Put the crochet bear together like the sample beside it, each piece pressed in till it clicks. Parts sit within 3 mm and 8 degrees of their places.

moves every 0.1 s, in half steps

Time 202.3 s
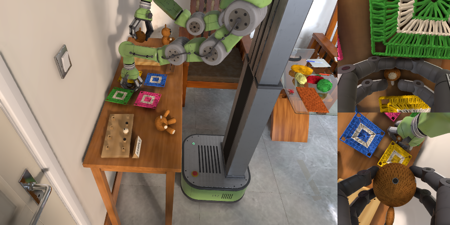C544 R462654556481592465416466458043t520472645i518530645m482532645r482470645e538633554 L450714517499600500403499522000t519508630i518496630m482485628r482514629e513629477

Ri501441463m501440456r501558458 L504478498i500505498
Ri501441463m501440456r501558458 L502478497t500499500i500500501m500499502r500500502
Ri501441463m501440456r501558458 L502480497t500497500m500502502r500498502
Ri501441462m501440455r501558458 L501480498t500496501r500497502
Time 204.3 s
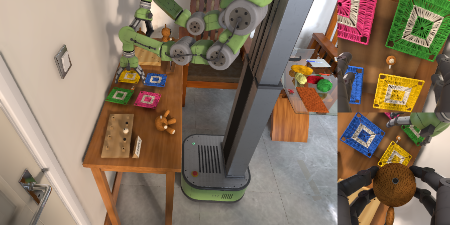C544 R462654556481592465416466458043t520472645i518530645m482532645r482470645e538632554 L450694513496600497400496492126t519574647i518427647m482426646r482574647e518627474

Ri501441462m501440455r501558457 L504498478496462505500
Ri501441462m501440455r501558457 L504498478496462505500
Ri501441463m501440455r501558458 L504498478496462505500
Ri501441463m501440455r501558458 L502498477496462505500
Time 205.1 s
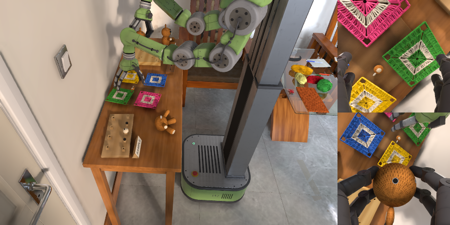C544 R462654556481592465416466458043t520472645i518530645m482532645r482470645e538632554 L450694504493599490420488441126t519574647i518426647m482426646r482574647e521630471

Ri501441463m501440455r501558458 L502498480496462505500
Ri501441463m501440455r501558458 L502498480496462505500
Ri501441463m501440455r501558458 L502496480498462503500
Ri501441463m501440455r501558458 L502496480498462503500
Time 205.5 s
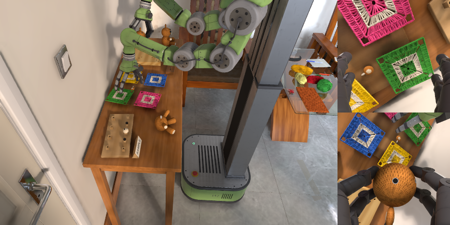C544 R462654556481592465416466458043t520472645i518530645m482532645r482470645e538632554 L450694500493599486439485422126t519574647i518426647m482426646r482574647e521631470

Ri501441463m501440455r501558458 L502498480496462505500
Ri501441463m501440455r501558458 L501498478496464505500
Ri501441463m501440455r501558458 L501498478496464505500
Ri501441463m501440455r501558458 L502498480496462505500
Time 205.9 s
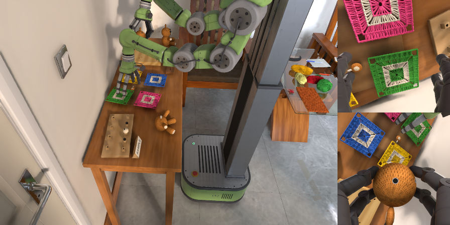C544 R462654556481592465416466458043t520472645i518530645m482532645r482470645e538632554 L450693496494598482463481409126t519574647i518426647m482426646r482574647e521632469

Ri501441463m501440455r501558458 L503510482498468503500
Ri501441463m501440455r501558458 L502524487499476502500
Ri501441463m501440455r501558458 L501528491499486502500
Ri501441463m501440455r501558458 L504522495
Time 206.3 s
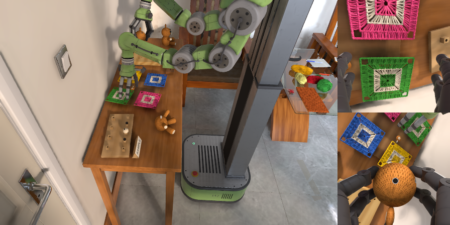C544 R462654556481592465416466458043t520472645i518530645m482532645r482470645e538632554 L450697493496598479481479404126t519574647i518426647m482426646r482574647e520633469

Ri501441463m501440455r501558458 L503512500
Ri501441463m501440455r501558458 L503504500
Ri501441463m501440455r501558458
Ri501441463m501440455r501558458
Ri501441463m501440455r501558458
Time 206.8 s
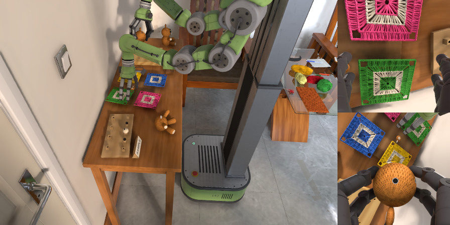C544 R462654556481592465416466458043t520472645i518530645m482532645r482470645e539632554 L450699494496598479481479404126t519574647i518426647m482426646r482574647e521634469

Ri501441463m501440455r501558458 L501502498
Ri502441463m501440455r501558458 L501508498
Ri502441463m501440455r501558458 L501516498
Ri502441463m501440455r501558458 L502526497
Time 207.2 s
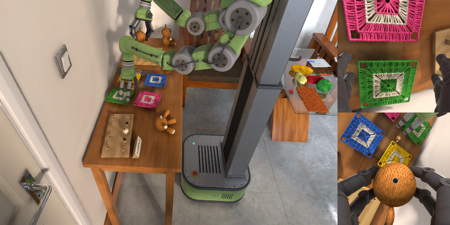C544 R462654556481592465416466458043t520472645i518530645m482532645r482470645e538632554 L450702494496598479481479404126t519574647i518426647m482426646r482574647e520635469

Ri502441463m501440455r501558458 L502532497
Ri502441463m501440455r501558458 L503530500
Ri502441463m501440455r501558458 L503520502
Rt498542480i502441463m501440455r501558458 L503510507
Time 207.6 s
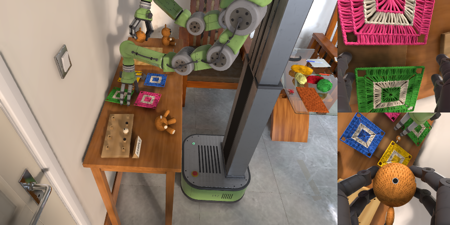C544 R462654556481592465416466458043t520472645i518530645m482531645r482470645e538632554 L451707494496598479481479404126t519574647i518426647m482426646r482574647e520636469

Ri502441463m501440455r501558458 L503504510
Ri502441463m501440455r501558458 L503500512
Ri502441463m501440454r501558458 L506500512
Ri502441463m501440454r501558458 L505500511
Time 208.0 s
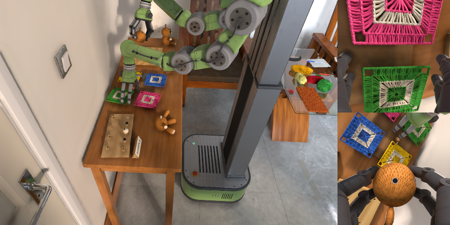C544 R462654556481592465416466458043t519471645i518530645m482531645r482470645e538632554 L451708497496598480481479404126t519574647i518427647m482426646r482574647e520636471

Ri502441463m501440454r501558458 L503500510
Ri502442463m501440454r501558458 L503500507
Ri502442463m501440454r501558458 Li500499500
Ri502442463m501440454r501558458 L504500501
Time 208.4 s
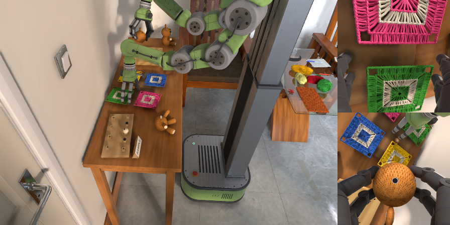C544 R462654556481592465416466458043t519471645i518530645m482531645r482470645e538632554 L451708498496598480481479404126t519574647i518427647m482426646r482574647e519635471

Ri502442463m501440454r501558458 Li500498499
Ri502442463m501440454r501558458
Ri502442463m501440454r501558458
Ri502442463m501440454r501558458 L501496498t500494500i500505500m500506500r500495500
Ri502442463m501440454r501558458 L501492498t500489500i500512500m500511500r500489500
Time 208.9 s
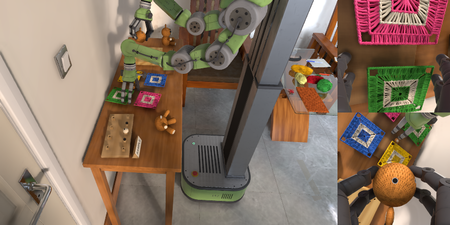C544 R462654556481592465416466458043t519471645i518530645m482531645r482470645e538632554 L451708498496598480481479404126t519573647i518427646m482427647r482572647e519635472

Ri502442463m501440454r501558458 L502482497t500489499i500512500m500512500r500489499
Ri502442463m501440454r501558458 L501472496t500491500i500511500m500511500r500490500e501488498
Ri502442463m501440454r501558458 L501462496500504500500t500494500i500512500m500511500r500489500
Ri502442463m501440454r501558458 L500452500501510498500t500495500i500512500m500511500r500488500
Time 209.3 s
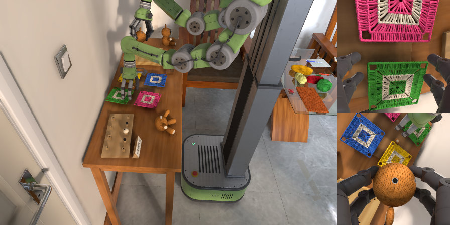C544 R462654556481592465416466458043t519471645i518530645m482531645r482470645e539632554 L451702498496598480480479404101t519560647i518442647m482442647r482558647e520634471

Ri502442463m501440454r501558458 L502458504502518497500t500495500i500511500m500511500r500489500
Ri502442463m501440454r501558458 L501472508502526497500t500493500i500512497m500511498r500489498
Ri502442463m501440454r501558458 L502488511502530497500t500492499i500512492m500512493r500488493
Ri502442463m501440454r501558458 L502498511502530497500t500491499i500513487m500512488r500488488
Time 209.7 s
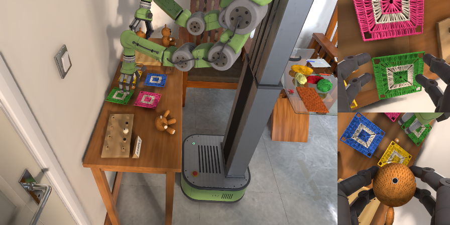C544 R462654556481592465416466458043t519471645i518530645m482531645r482470645e539632554 L451696500495598482464481409077t519551647i518459644m482457644r482543644e521632471

Ri502442463m501440454r501558458 L502500511502530497500t500491498i500512487m500512486r500488486
Ri502442463m501440454r501558458 L502500511502532497500t500491494i500511491m500511490r500489490
Ri502442463m501440454r501558458 L502500511502532497500t500491491i500510496m500511495r500489495
Ri502442463m501440454r501558458 L502500511502530497500t500490488i500502499m500503499r500497499
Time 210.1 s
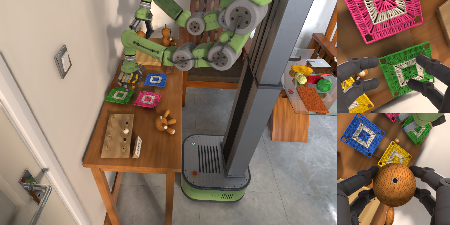C544 R462654556481592465416466458043t519471645i518530645m482531645r482470645e539632554 L451697503494599485443484419050t519539641i518473631m482472631r482528631e521632471

Ri502442463m501440454r501558458 L502500511502530497500t500489490i500504500m500504500r500496500
Ri502442463m501440454r501558458 L502500511504530495500t500491494i500502500
Ri502442463m501440454r501558458 L502502511504530495500t500493497
Ri502442463m501440454r501558458 L500500510502530497500t500496500
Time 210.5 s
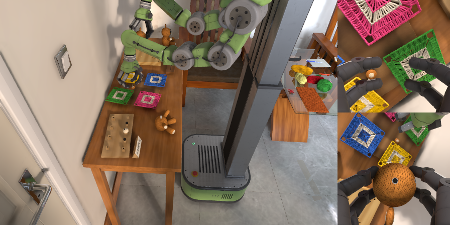C544 R462654556481592465416466458043t519471645i518530645m482531645r482470645e539632554 L451697505494599488427487433035t519527631i518476631m482476631r482524631e520631472

Ri502442463m501440454r501558458 L502500511504530498500i500512495m500512495r500488495
Ri502442463m501440454r501558458 L501500513504530498500t500498500i500501500m500501500r500499500
Ri502442463m501440454r501558458 L502500511502530497500i500498501
Ri502442463m501440454r501558458 L502500511502532497500
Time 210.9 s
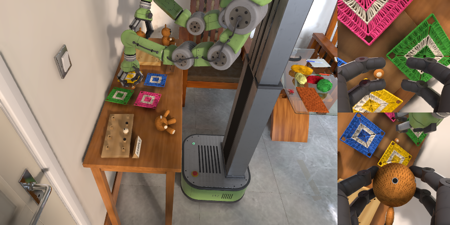C544 R462654556481592465416466458043t519471645i518530645m482531645r482470645e539632554 L451698508494599491414490450029t519524631i518480630m482479630r482521630e520631473

Ri502442463m501440454r501558458 L502500511504530495500m500497501
Ri502442463m501440454r501558458 L501500513504530495500
Ri502442463m501440454r501558458 L501500513502530497500r500501500
Ri502442463m501440454r501558458 L502500511502530497500
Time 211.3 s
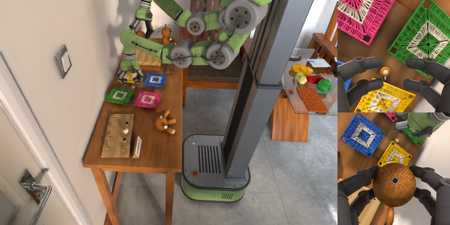C544 R462654556481592465416466458043t519471645i518530645m482531645r482470645e539632554 L451698511495600494405494471031t519524631i518477631m482477631r482523631e519630474

Ri502442463m501440454r501558458 L502500511504530498500
Ri502442463m501440454r501558458 L500500510504530498500
Ri502442463m501440454r501558458 L502500511504532495500
Ri502442463m501440454r501558458 L502500511504532495500
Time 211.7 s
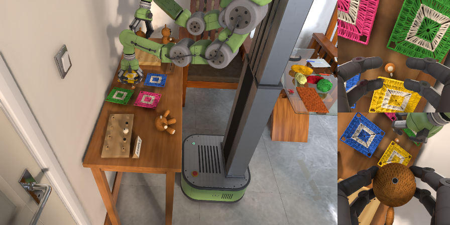C544 R462654556481592465416466458043t519471645i518530645m482531645r482470645e539632554 L451698514497600497400497492031t519524631i518477631m482477631r482524631e518628474

Ri502442463m501440454r501558458 L502500511502530497500
Ri502442463m501440454r501558458 L502502511502528497500
Ri502442463m501440454r501558458 L500500510502526497500
Ri502442463m501440454r501558458 L500502507504522498500
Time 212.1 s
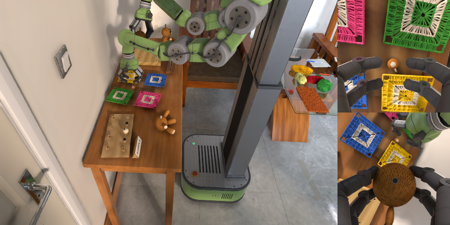C544 R462654556481592465416466458043t519471645i518530645m482531645r482470645e539632554 L450699517500600499401500513031t519524631i518477631m482477631r482524631e516627476

Ri502442463m501440454r501558458 L502508504503514500500
Ri502442463m501440454r501558458 L502508501
Ri502442463m501440454r501558458 L503506500500502500500
Ri502442463m501440454r501558458
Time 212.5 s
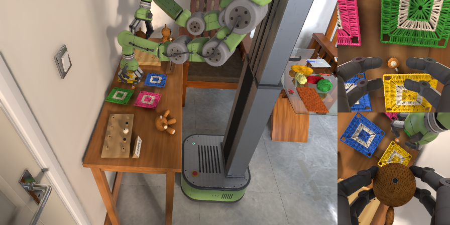C544 R462654556481592465416466458043t519471645i518530645m482531645r482470645e539632554 L450701518500600500402500520031t519524631i518477631m482477631r482524631e515627476

Ri502442463m501440454r501558458
Ri502442463m501440454r501558458
Ri502442463m501440454r501558458
Ri502442463m501440454r501558458
Ri502442464m501440454r501558458
Ri502442464m501440454r501558458 L502498497
Ri502442464m501440454r501558458
Ri502442464m501440454r501558458
Ri502442464m501440454r501558458 L502500497
Ri502442464m501440454r501558458
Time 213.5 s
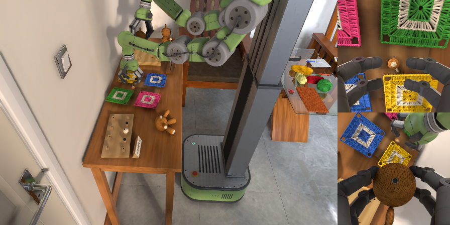C544 R462654556481592465416466458043t519471645i518530645m482531645r482470645e539632554 L451701518500600500402500520031t519524631i518477631m482477631r482524631e515627476

Ri502442464m501440454r501558458 L502500497
Ri502442464m501440454r501558458 L501506496500502500500
Ri502442464m501440454r501558458e497502500 L501518496500504500500e493494503
Ri502442464m501440454r501558458 L500532493500506500500
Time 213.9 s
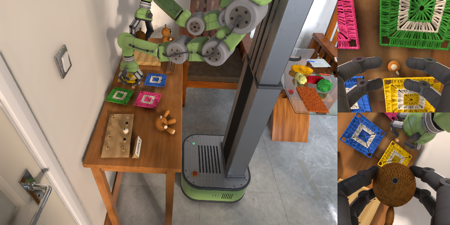C544 R462654556481592465416466458043t519471645i518530645m482531645r482470645e539632554 L450704517500600500402500522031t519524631i518477631m482477631r482524631e515627476

Ri502442464m501440454r501558458 L499540494500506500500
Ri502442464m501440454r501558458 L501542496
Ri502442464m501440454r501558458 L501538496
Ri502442464m501440454r501558458 L502532497
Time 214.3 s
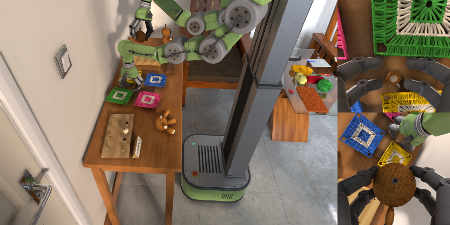C544 R462654556481592465416466458043t519471645i518530645m482531645r482470645e538632554 L450713516501600500403501524031t519524631i518477631m482477631r482524631e513627477

Ri502442464m501440454r501558458 L501522498
Ri502442464m501440454r501558458 L503514500
Ri502442464m501440454r501558458
Ri502442464m501440454r501558458 L502502497
Ri502442464m501440454r501558458
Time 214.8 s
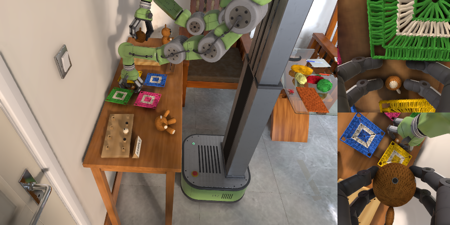C544 R462654556481592465416466458043t519471645i518530645m482531645r482470645e539632554 L450715517500600500403500524031t519524631i518477631m482477631r482523630e512628478

Ri502442464m501440454r501558458
Ri502442464m501440454r501558458
Ri502442464m501440454r501558458 Lt500497500i500503500m500503500r500497500
Ri502442464m501440454r501558458 L504500498t500495500i500505500m500505500r500495500
Ri502442464m501440454r501558458 L503502500t500495500
Ri502442464m501440454r501558458 Li500505500m500505500r500495500
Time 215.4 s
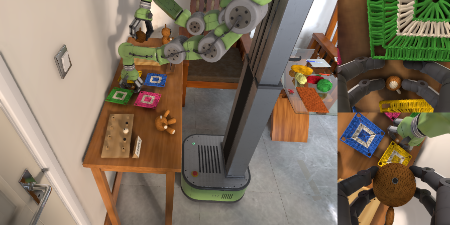C544 R462654556481592465416466458043t519471645i518530645m482531645r482470645e538632554 L450715517500600500403500524023t519519630i518481630m482480630r482520630e512628478

Ri502442464m501440454r501558458 Lt500498500i500505500m500505500r500495500
Ri502442464m501440454r501558458 L504500498t500498500i500505500m500500501r500500501
Ri502442464m501440454r501558458 Lt500497500i500505500m500499500r500501500
Ri502442464m501440454r501558458 Lt500497500i500505500
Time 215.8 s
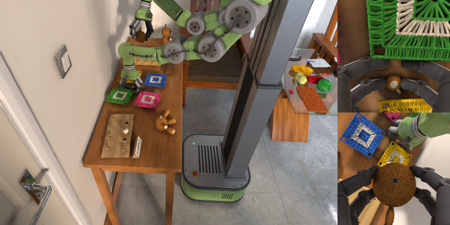C544 R462654556481592465416466458043t519471645i518530645m482531645r482470645e538632554 L450715517500600500403500524015t519517630i518486630m482482631r482519631e512628478

Ri502442464m501440454r501558458 Lt500496500i500505500
Ri502442464m501440454r501558458 Li500505500
Ri502442464m501440454r501558458 Lt500497500i500505500
Ri502442464m501440454r501558458 Lt500497500i500505500
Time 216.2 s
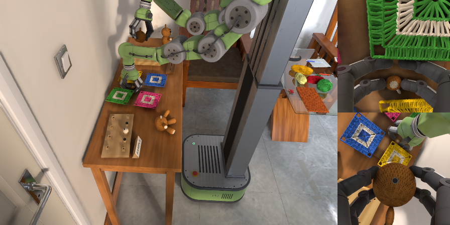C544 R462654556481592465416466458043t519471645i518530645m482531645r482470645e538632554 L450715517500600500403500524005t519513630i518492630m482481630r482519630e512628478

Ri502442464m501440454r501558458 Lt500497500i500504500
Ri502442464m501440454r501558458 Lt500497500
Ri502442464m501440454r501558458 Lt500497500
Ri502442464m501440454r501558458 Lt500497500
Ri502442464m501440454r501558458 Lt500497500
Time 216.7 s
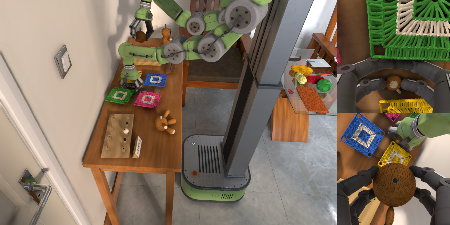C544 R462654556481592465416466458043t519471645i518530645m482531645r482470645e538632554 L450715517500600500403500524000t519508631i518495630m482481630r482519630e512628478

Ri502442464m501440454r501558458 Lt500497500
Ri502442464m501440454r501558458 Lt500497500
Ri502442464m501440454r501558458 Lt500497500
Ri502442464m501440454r501558458 L504498498t500501499i500502499m500502499r500498499
Ri502442464m501440454r501558458 L504496498t500499498i500505497m500504498r500496498
